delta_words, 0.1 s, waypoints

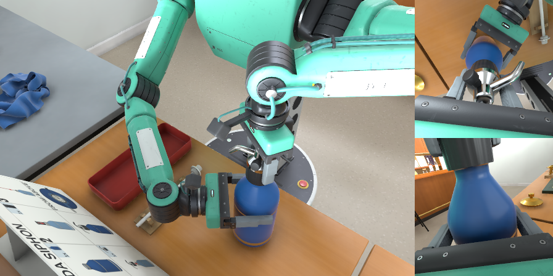R 97 592 400, 100 0 1, 1 0 -100, 92. L 84 485 400, 1 100 0, -34 1 94, 51. Camera 722, -2 71 70, 100 3 0

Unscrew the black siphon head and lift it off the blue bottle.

R down 2 near 1 cw 1 close 10 L down 7 ccw 15 close 10
